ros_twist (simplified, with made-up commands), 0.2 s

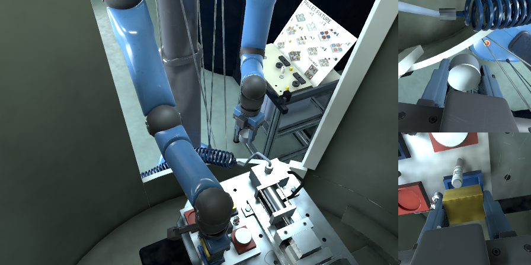R 648 -202 457, 1 0 -100, 100 1 1, 50. L 311 82 384, 3 -2 -100, -92 -40 -2, 43. Base. Camera 891 -332 1252, -58 24 -78, 38 92 0

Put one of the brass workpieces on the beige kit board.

right_twist: {linear: {x: -0.112, y: 0.000, z: 0.068}, angular: {x: 0.00, y: -0.27, z: 0.15}}
right_gripper: {position: 0.037}
left_twist: {linear: {x: 0.000, y: 0.000, z: 0.000}, angular: {x: 0.00, y: 0.00, z: 0.00}}
left_gripper: {position: 0.031}
cmd_vel: {linear: {x: 0.000, y: 0.000}, angular: {z: 0.00}}
